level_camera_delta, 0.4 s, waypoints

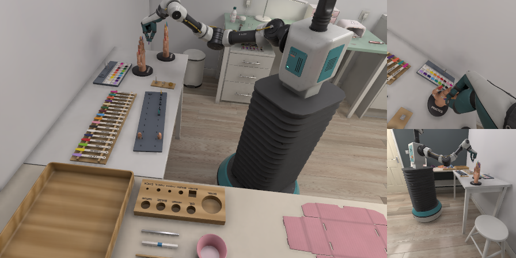R -193 509 1255, -6 100 0, -99 -6 14, 0, tips 15 37 124, 17 49 125, 7 45 62, -10 42 56, -22 42 51. Base. Camera 1516, 6 66 75, 100 -8 0

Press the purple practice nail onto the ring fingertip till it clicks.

R465482565501500502500t503514495i501493497m500500500r500500500l501499500 B500500500
